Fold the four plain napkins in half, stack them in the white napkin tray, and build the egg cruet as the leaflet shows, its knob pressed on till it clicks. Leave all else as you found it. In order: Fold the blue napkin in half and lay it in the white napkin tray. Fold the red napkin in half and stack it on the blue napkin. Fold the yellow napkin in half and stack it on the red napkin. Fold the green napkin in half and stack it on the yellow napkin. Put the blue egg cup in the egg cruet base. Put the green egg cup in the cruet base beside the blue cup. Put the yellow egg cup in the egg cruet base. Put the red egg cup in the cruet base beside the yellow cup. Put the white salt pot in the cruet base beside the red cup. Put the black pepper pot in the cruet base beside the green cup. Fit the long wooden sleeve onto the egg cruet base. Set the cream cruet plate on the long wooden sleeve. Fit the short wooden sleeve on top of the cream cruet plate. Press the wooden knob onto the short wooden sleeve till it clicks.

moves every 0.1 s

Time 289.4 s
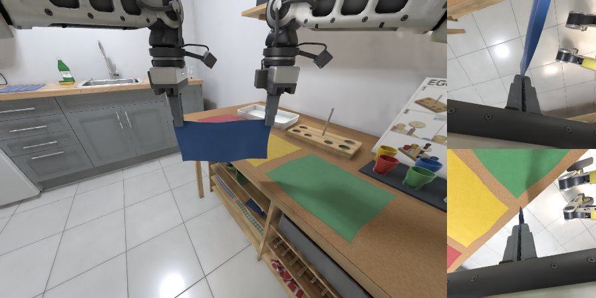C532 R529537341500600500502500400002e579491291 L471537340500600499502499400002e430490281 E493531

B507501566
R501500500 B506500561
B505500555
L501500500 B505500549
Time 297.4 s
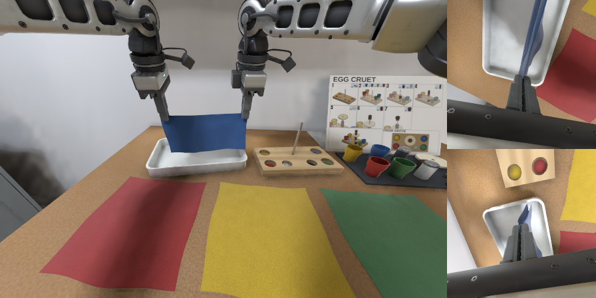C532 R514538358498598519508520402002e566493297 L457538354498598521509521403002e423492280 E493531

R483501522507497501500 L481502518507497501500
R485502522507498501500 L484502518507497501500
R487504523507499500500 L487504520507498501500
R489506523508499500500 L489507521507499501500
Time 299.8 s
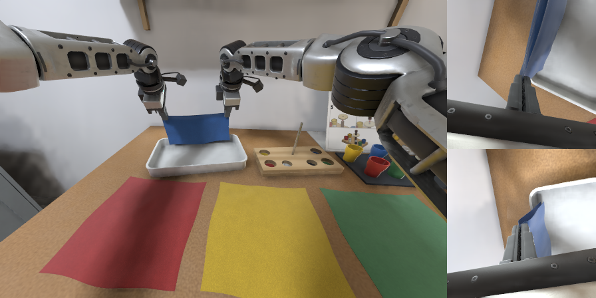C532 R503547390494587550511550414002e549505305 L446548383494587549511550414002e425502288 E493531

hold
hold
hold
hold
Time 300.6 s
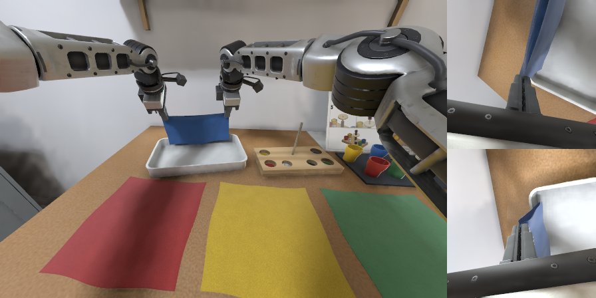C532 R503548390494587550511550414002e549505305 L446548382494587549511550414002e425502288 E493531

R500510494 L500510494
R501511493 L501511493
R501512491 L501512491
R501512490 L501512490e487502496
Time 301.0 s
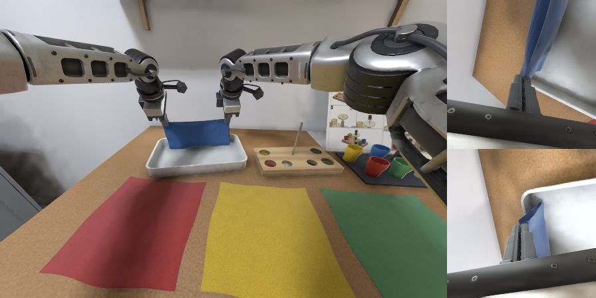C532 R503552387494587550511550414002e553504304 L447552380494587549511550414002e421501286 E493531

R501511489 L501511489500500499500
R501511489 L501512489
R502511488 L502510488
R502511488 L502510488
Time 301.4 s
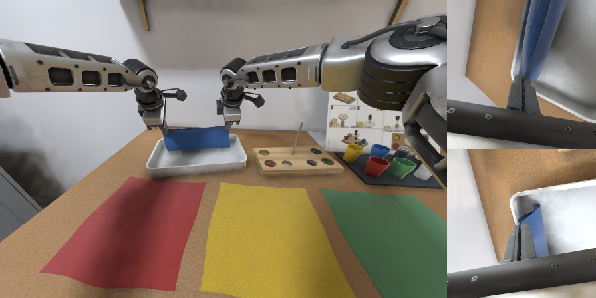C532 R504558382494587550511550414002e558503304 L447558375494587550511550414002e417501284 E493531

R502511488 L501511488
R501511488 L501512488e490502496
R501510488 L501511488e488506497
R502510488 L502511488
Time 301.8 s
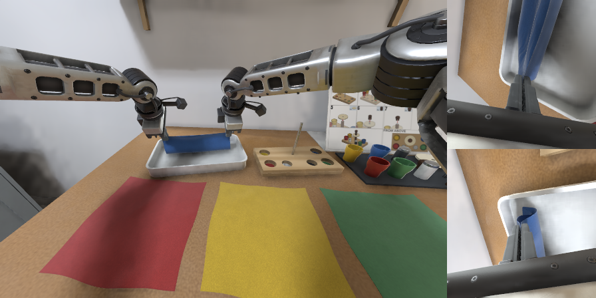C532 R504562377494587550511550414002e561501303 L447562369494587550511550414002e412502282 E493531

R502511488 L502511488
R502511488 L501510488
R501511488 L501510488
R501511488e508503501 L502511488
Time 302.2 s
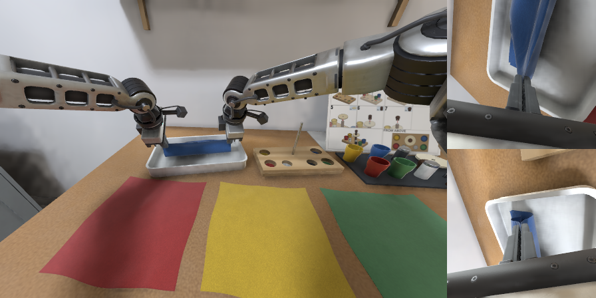C532 R505567371494587550511550414002e564500302 L448567364494587550511550414002e410502281 E493531

R502511488e508504501 L502511488
R502511488 L501511488e493504498
R501511488 L501511488e490509499
R501510489 L501511489e491508499
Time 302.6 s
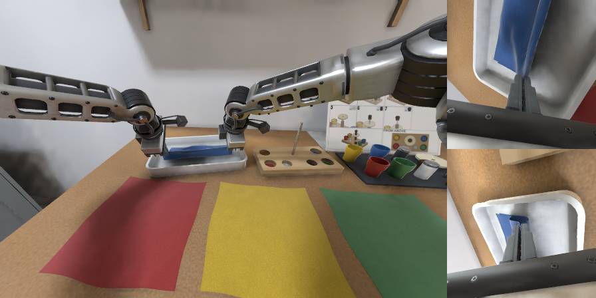C532 R505572366494587550511550414002e566501302 L449572359494587550511550414002e407503280 E493531

R502510489 L502510489
R502509489e507505501 L502509489
R501508491e508508502 L501508491
R501508493e506507502 L501507493
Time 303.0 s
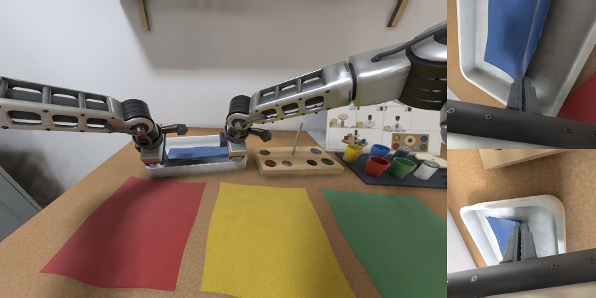C532 R506576362494587550511550414002e569502302 L449576355494587550511550414002e405504279 E493531

R500504496e503503501 L500504496
R500501498 L500501498
hold
hold
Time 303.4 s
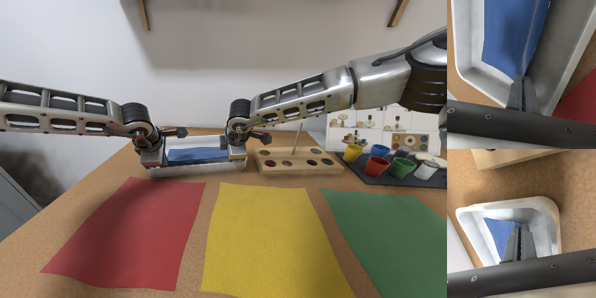C532 R506577361494587550511550414002e570503302 L450577353494587550511550414002e404504279 E493531

R500500500500501500516 L500500500500500500516
hold
hold
hold
hold
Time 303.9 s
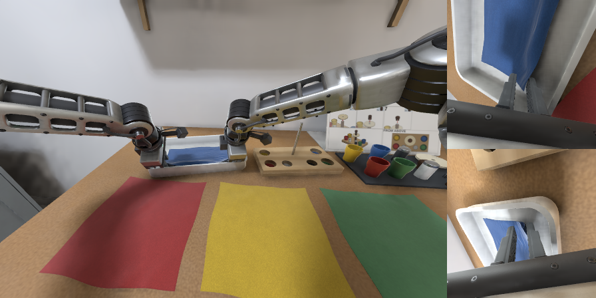C532 R506577361494587550511550414018e569503302 L450577353494587550511550414018e404504279 E493531

R500497499 L500497499
R501494497 L500495497
R501491495 L501491495
R501489494 L501489493
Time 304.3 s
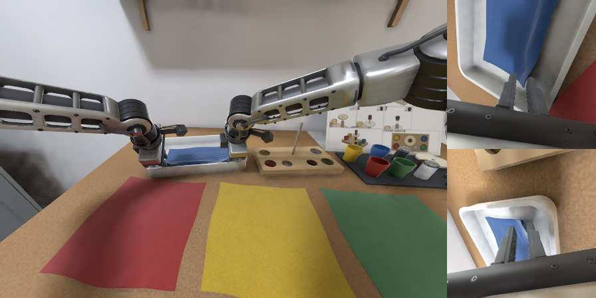C532 R507574359494587550511550414018e570502301 L450574352494587550511550414018e404503278 E493531

R501487492 L501486492
R501485491 L501484492
R501483490 L502483491
R501482490 L501483490
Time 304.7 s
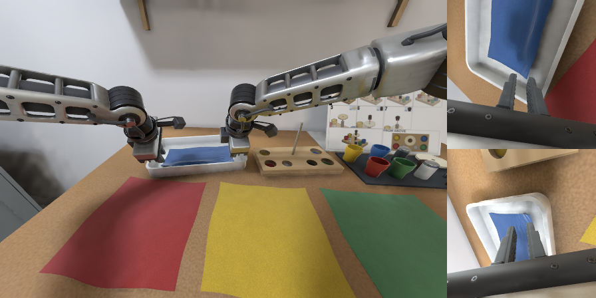C532 R507567355494587550510550414018e572499299 L450567348494587550511550414018e402500275 E493531

R501482490 L501482489
R501483490 L501483490
R501489494 L501489494
hold
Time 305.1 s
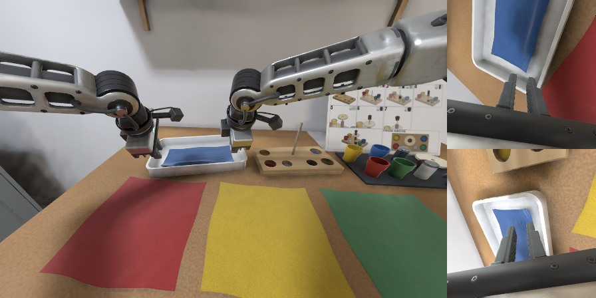C532 R507561352494587550511550414018e574495296 L451561345494587550511550414018e401497271 E493531

hold
hold
hold
R495502491498500500526 L495502494498501500526
R490503482495502500500 L490503488495502500500
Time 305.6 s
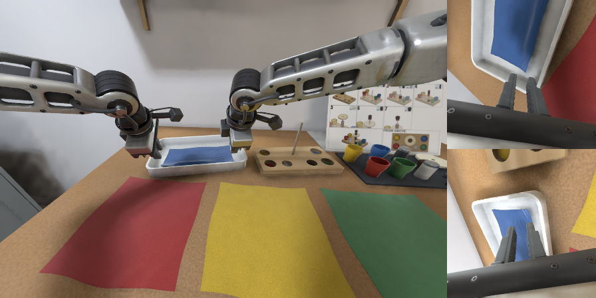C532 R507562352494587549510550414018e574495296 L450562345494587549511550414018e400498271 E493531

R486504476493503500500 L486504482493503500500e488501489
R485505473491504500500 L486505480491504500500
R484506469490504500500 L484505478490505500500
R482505467490504500500e483495500 L482505477490505500500
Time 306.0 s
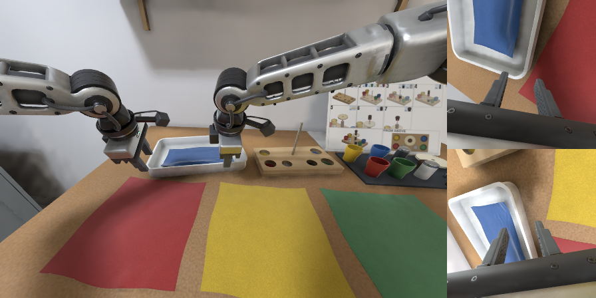C532 R500564339496592538506538408044e569494297 L444564336497593538506538408044e394499266 E493531

R481505467490505500500 L482505476490505500500
R481505467490505500500 L482506475490504500500
R482506467489504500500 L482506476490504500500
R482506467490504500500 L482505476490504501500
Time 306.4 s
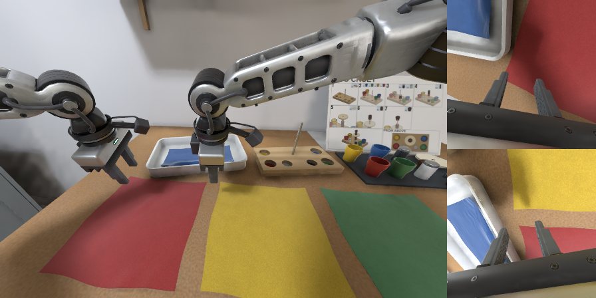C532 R492566325499597524499524403044e561493298 L436566325499597524499524403044e388503260 E493531

R482505467490504500500 L482505476489505501500
R481505467490504500500 L482505476489505500500e490505488
R482505468490505500500 L482505478490504500500
R483504470490505500500 L484504479491504500500
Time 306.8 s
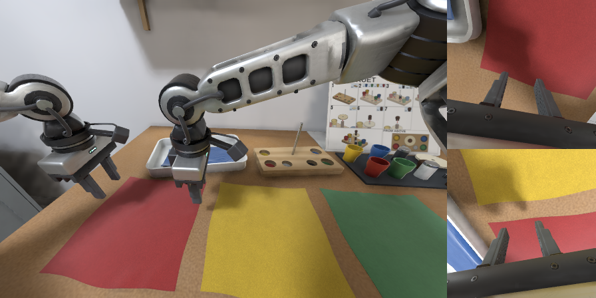C532 R484568311500600510493510401044e554494299 L428568315500600509492509401044e383505255 E493531

R486503475491503500500 L486504481492503500500e490514492
R488503479494502501500 L488503485494502500500e491513493
R493502488497501501500 L493502491496502500500e496506496
R498501496 Le499501499
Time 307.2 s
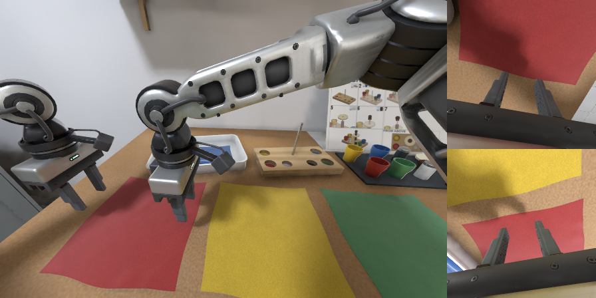C532 R480570302500600501489501401044e550495299 L423570309500600501489501401044e380510251 E493531

hold
hold
R500503500 L500504500
R500507500 L500508500500499501500
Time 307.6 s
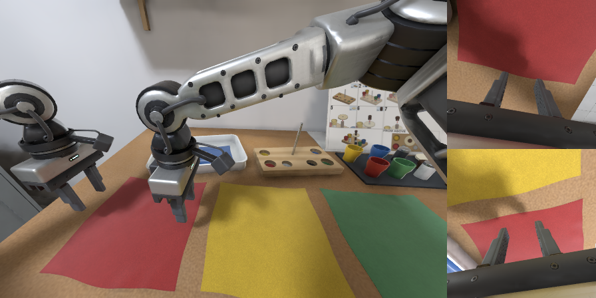C532 R479570302499600500489500401044e549496300 L423570309500600500488500401044e380510252 E493531

R500512501500500499500 L499513500
R500515501 L499515500
R500517501 L499517500
R500517500 L500516500500499500500
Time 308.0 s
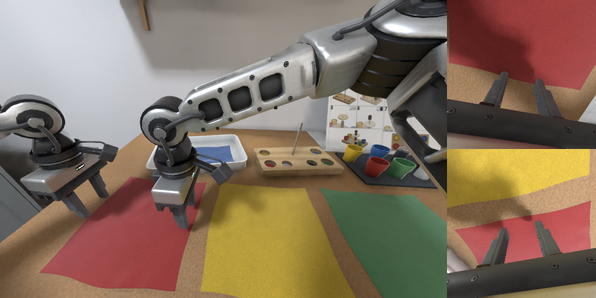C532 R479576302500600500489500401044e548498301 L423576309499600500489500401044e379512252 E493531

R500513500 L500513500
R500509500e496501500 L500510500
R500505500 L500505500
hold
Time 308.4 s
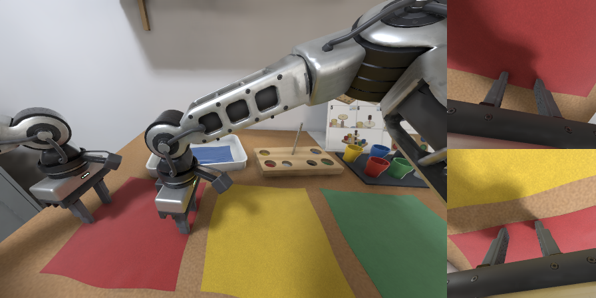C532 R479580302500600500489500401044e547499301 L423581309499600500490500401044e379513253 E493531

L500500500
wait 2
R500501500 L500501500
L500503500
R500501500 L500504500
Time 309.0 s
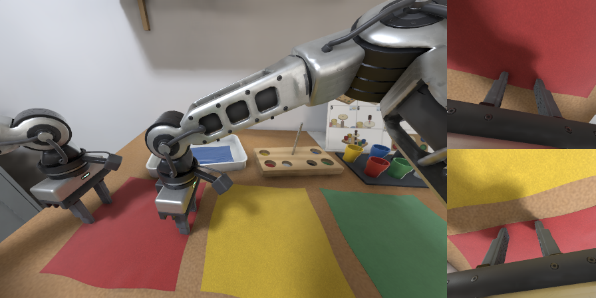C532 R479581302500600500489500401044e547499302 L423581309499600500490500401044e379514253 E493531

R500501500 L500504500
R500502501
hold
hold
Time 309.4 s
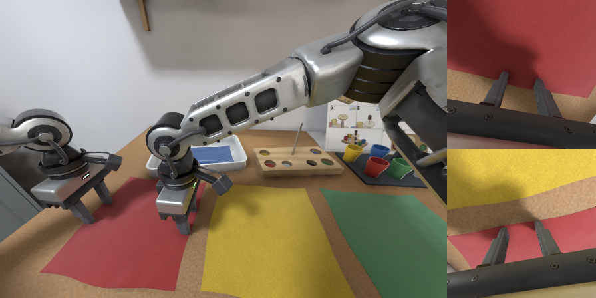C532 R479581303500600500489500401044e547500302 L423581309499600500490500401044e379514253 E493531

R500501500
L500503500
R500502500500500500496 L500503500500500500496
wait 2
R500501501
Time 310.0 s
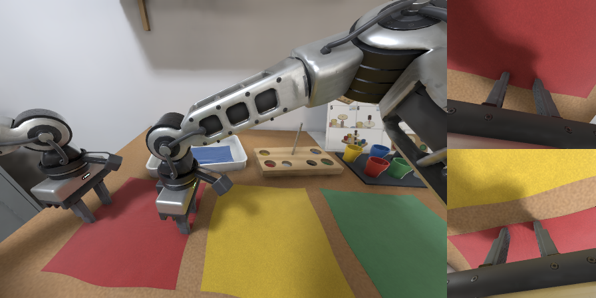C532 R479581302500600500489500401040e547500302 L423581309499600500490500401040e379514253 E493531

R500501501500500499497 L500504499500500500497
hold
R500502500500500500500 L500503500
hold
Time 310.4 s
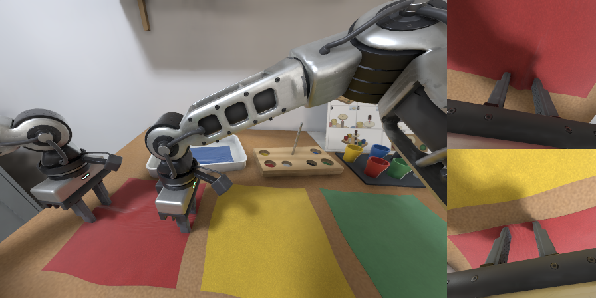C532 R479581303500600500489500401037e546500302 L423581309499600500490500401037e379514253 E493531

hold
L500504500
hold
hold
hold
hold
hold
hold
R500501500
hold
R500502500
L500503500
hold
L500504500
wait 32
R500502500500500500496 L500503500500500499496
hold
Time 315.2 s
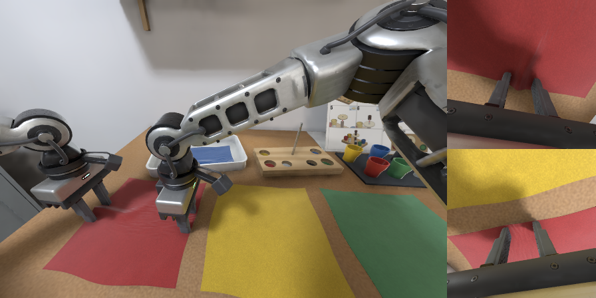C532 R479581303500600500489500401037e546500302 L423581309499600500490500401036e379514253 E493531

L500504500
hold
R500501501500500500497 L500504500500500500497
R500502501
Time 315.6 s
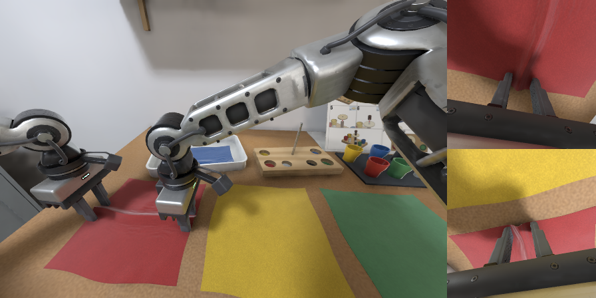C532 R479581302500600500489500401031e547500302 L423581309500600500490500401031e379514253 E493531

L499504500500500500497
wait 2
L500503500
hold
L499504500
L499504500500500500503
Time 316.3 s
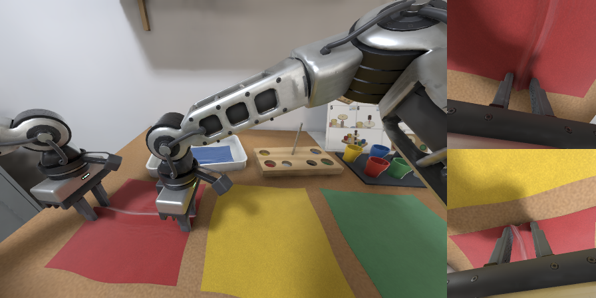C532 R479581302500600500489500401031e547500302 L423581309500600500489500401028e379514253 E493531

hold
L500503500500500500497
hold
L499504500
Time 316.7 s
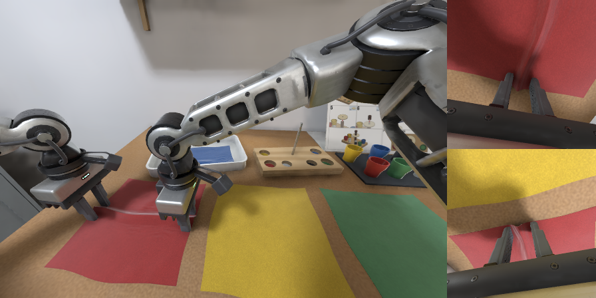C532 R479581303500600500489500401031e547500302 L423581309500600500489500401028e379514253 E493531

hold
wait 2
L500503500500500500503
hold
L499504500500500500497
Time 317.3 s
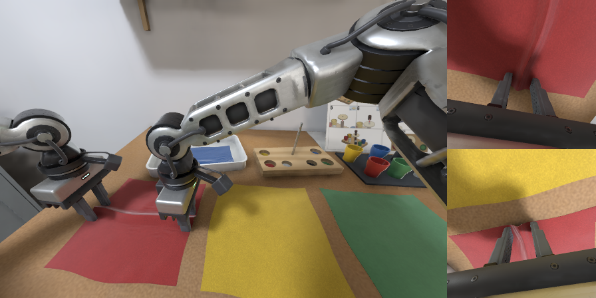C532 R479581302500600500489500401031e547500302 L423581309500600500489500401031e379514253 E493531

hold
L499503500
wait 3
L500504500500500500503
hold
L499503499
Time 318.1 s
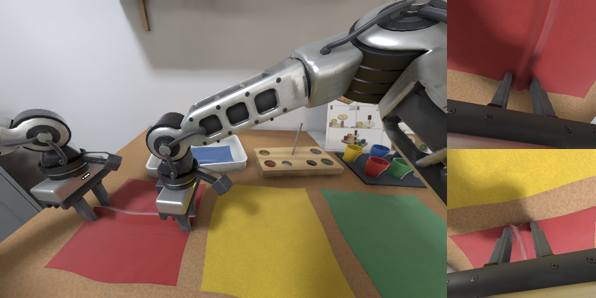C532 R479581302500600500489500401031e547500302 L423581309500600501489501401031e379514253 E493531

L499503499499500500497
hold
hold
L500504500
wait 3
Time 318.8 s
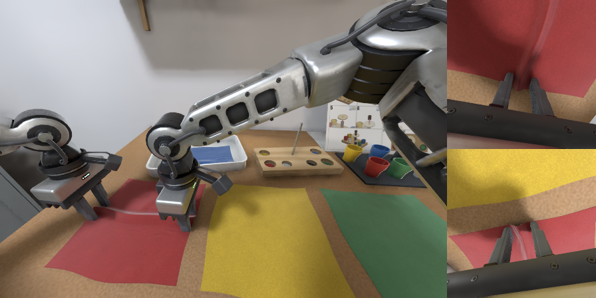C532 R479581303500600500489500401031e547500302 L423581309500600500489500401028e379514253 E493531

L499503500500500500503
hold
hold
L500503500500500500497
L500504500
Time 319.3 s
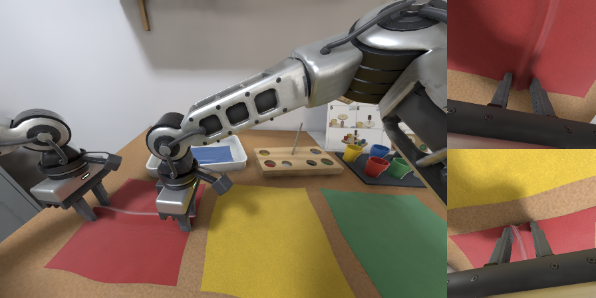C532 R479581302500600500489500401031e547500302 L423581309500600500490500401030e379514253 E493531

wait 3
L499503500
hold
L500504500500499500503
hold
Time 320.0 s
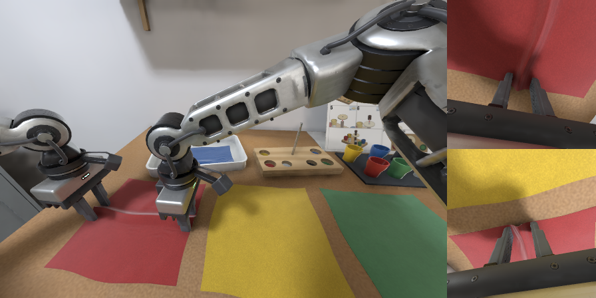C532 R479581302500600500489500401031e547500302 L423581309500600500490500400031e379514253 E493531

hold
L499503499500500500497
hold
L500504500
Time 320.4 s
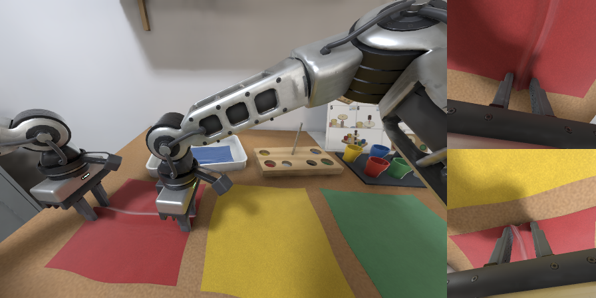C532 R479581302500600500489500401031e547500302 L423581309500600501490501401028e379514253 E493531

R500501501500500500496 L500504500500500500497
hold
R500502500 L499503500
hold
R500502500500500499497 L499503500500500500497
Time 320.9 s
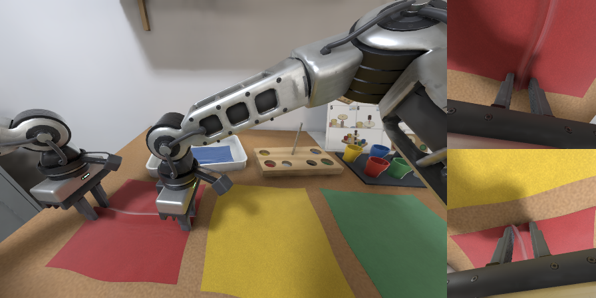C532 R479581302500600500489500401027e547500302 L423581309500600500490500401026e379514253 E493531

L499503500500500500508
hold
hold
hold
hold
hold
hold
hold
hold
hold
R500503501
hold
R500502500
hold
hold
hold
hold
hold
hold
hold
hold
hold
hold
R500503501
hold
R500502500
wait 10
R500503501
hold
R500502500
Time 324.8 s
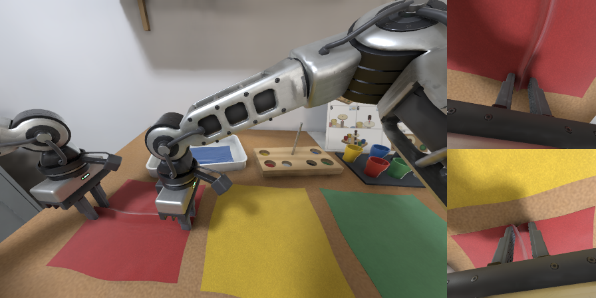C532 R479581303501600500489500401024e546500302 L423581309500600501490501401023e378514253 E493531

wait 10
R500503501500500500496 L499503500500500500497
hold
R500502501
hold
hold
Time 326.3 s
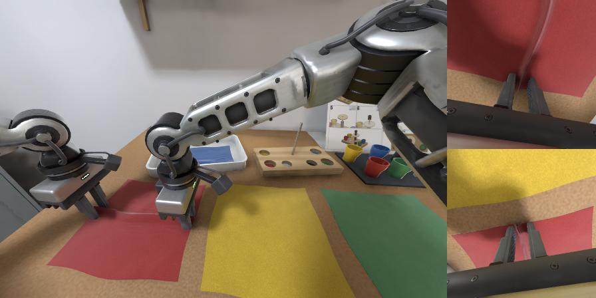C532 R479581303500600500489500401020e546500302 L423581309500600501490501401021e378514253 E493531

hold
hold
hold
R500503500
hold
R500502500
hold
hold
hold
L500502500
hold
R500503500 L499503500
hold
R500502500
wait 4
R500503500
hold
R500502500
hold
hold
hold
R500503500
hold
R500502500
hold
hold
hold
R500503500
hold
R500502500
hold
hold
hold
R500503500
hold
R500502500
hold
hold
hold
R500503500
hold
R500502500
R500502500500500500497 L500502500499500500496
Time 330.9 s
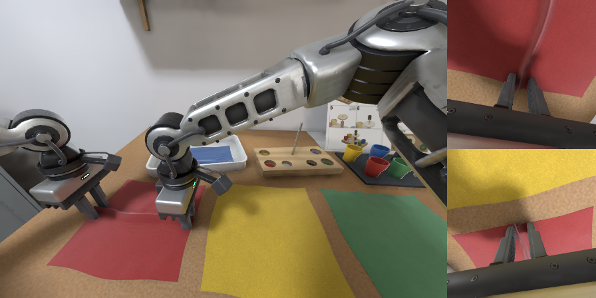C532 R479581302500600500489500401020e546500302 L423581309500600500490500401018e378514253 E493531

L500503500
R500503500 L499503501500500500500
hold
R500502501500500500497
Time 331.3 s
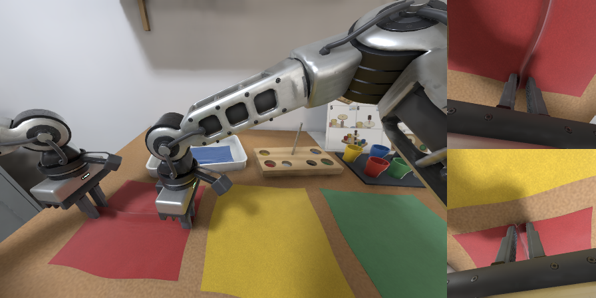C532 R479581302500600500489500401015e546500302 L423581309500600500490500401017e379514253 E493531

hold
R500503501500500500497 L500503500500500500497
L500504500
R500502500
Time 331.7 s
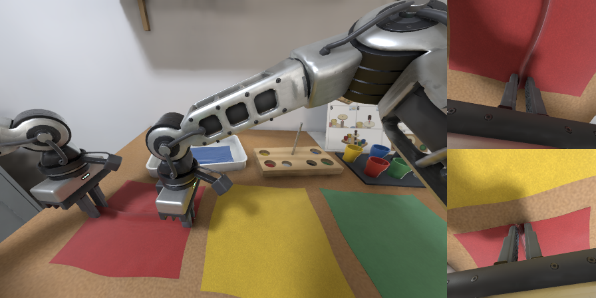C532 R479581303500600500489500401012e546500302 L423581309500600500490500401014e379514253 E493531

L499504500500500500497
R500502501500500500497 L499503500500500500496
hold
R500503501500500500497 L500503500500500500497
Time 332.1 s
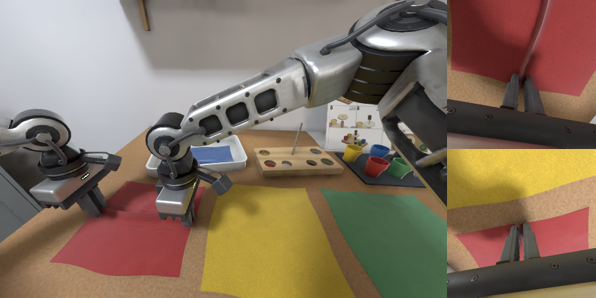C532 R479581303500600500489500401002e547500302 L423581309500600500490500401006e378514253 E493531

hold
R500502500500500500506 L499503500500500500503
hold
L500504500
hold
L499503500
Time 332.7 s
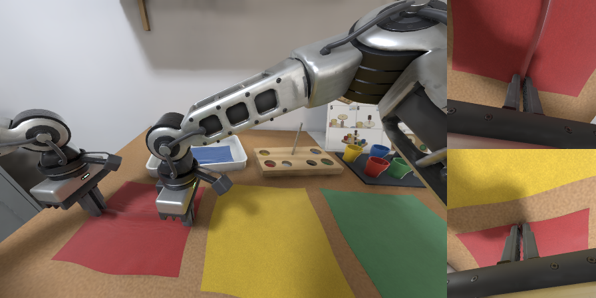C532 R479581303500600500489500401006e547500302 L423581309500600501490501401007e378514253 E493531

hold
hold
R500503500
hold
R500502500
hold
hold
hold
R500503500
hold
hold
R500502500
L500504500
hold
L499503500
R500503500
hold
R500502500
hold
hold
hold
R500503500
hold
R500502500
hold
hold
R500503500
hold
R500502500
hold
hold
hold
R500503500
hold
R500502500
hold
hold
R500503500
hold
R500502500
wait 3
R500503500500500499497 L500503500499500500497
hold
R500502500500500500505
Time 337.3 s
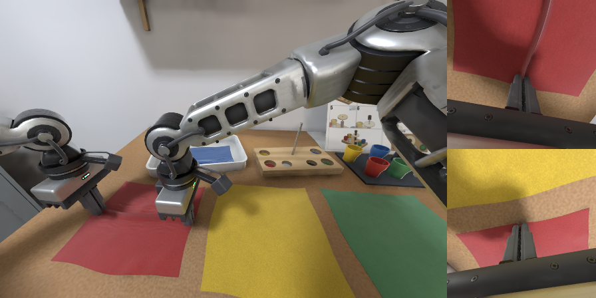C532 R479581303501600500489500401002e546500302 L423581309500600500490500401002e379514253 E493531

L499503500500500500505
R500503500499500500495 L499503500500500500495
hold
R500502500
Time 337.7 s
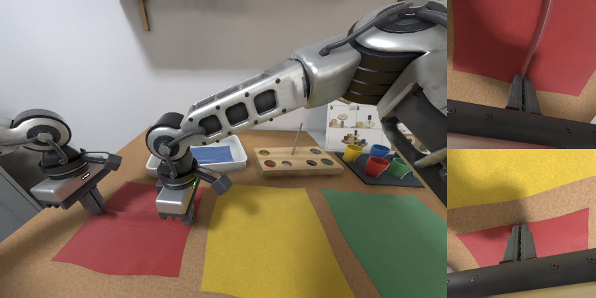C532 R479581303500600500489500401002e547500302 L423581309500600500489500401002e379514253 E493531

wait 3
R500503500
hold
hold
R500494500 L500494499
R500485500 L499485499
R500478501501501500500 L500479500
